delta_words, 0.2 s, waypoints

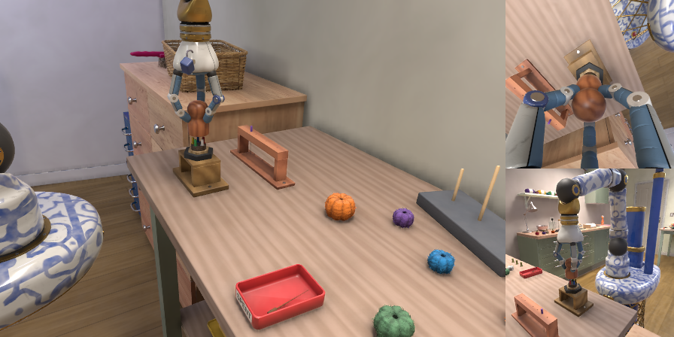R -109 233 747, -1 100 0, -85 0 53, 29, tips 0 -24 146, 19 11 146, -19 10 146. Base. Camera 391, 1 43 90, 100 -3 0

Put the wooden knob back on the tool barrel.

R down 3 away 1 tipaway 0 close 15t500512495i483491491m516491492 B500500500
